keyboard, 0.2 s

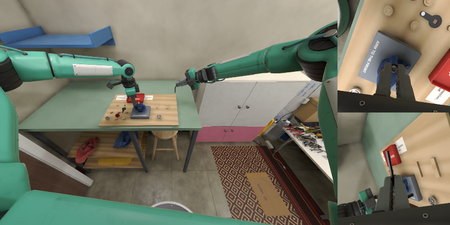R 59 358 620, -81 50 30, 47 87 -16, 4. L -208 433 528, 0 100 0, -30 0 95, 9. Camera 535, 0 70 72, 100 0 0

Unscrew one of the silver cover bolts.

R> x4 L> f1 e25 z15
